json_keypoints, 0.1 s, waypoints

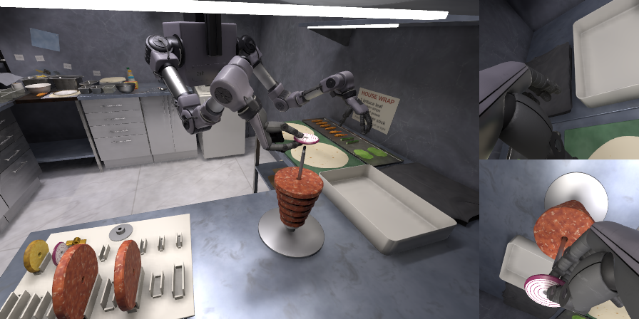R 698 -136 345, 56 82 -14, -8 -12 -99, 3, tips 14 37 124, 21 55 126, 5 56 125, -12 43 56, -28 40 51. L 592 425 207, 0 0 -100, -100 0 0, 96, tips 15 12 123, 26 -105 124, 5 -106 125, -16 -106 122, -40 -102 103. Base. Camera 1020 -592 590, -67 55 -50, 63 78 1
{"right": {"points": [630.8, -233.9, 362.7, 699.0, -134.7, 356.8, 697.1, -137.4, 334.0], "thumb": [14.3, 37.4, 124.2], "index": [21.1, 54.9, 125.8], "middle": [5.0, 55.9, 124.8], "ring": [-11.8, 42.8, 55.5], "little": [-27.7, 39.9, 50.7]}, "left": {"points": [591.9, 424.7, 327.0, 534.0, 424.5, 207.0, 650.0, 424.5, 207.1], "thumb": [15.0, 12.0, 123.1], "index": [25.9, -105.4, 124.4], "middle": [5.0, -106.2, 125.3], "ring": [-16.1, -106.4, 121.7], "little": [-39.7, -102.0, 103.2]}, "base": [0.0, 0.0, 0.000]}

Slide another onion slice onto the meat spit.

{"right": {"points": [630.6, -234.9, 349.1, 698.8, -136.0, 341.3, 697.1, -138.4, 321.4], "thumb": [15.9, 50.8, 119.8], "index": [20.2, 47.5, 122.9], "middle": [5.0, 50.8, 122.6], "ring": [-11.5, 41.7, 56.7], "little": [-27.5, 40.0, 50.7]}, "base": [-0.3, 0.1, 0.000]}
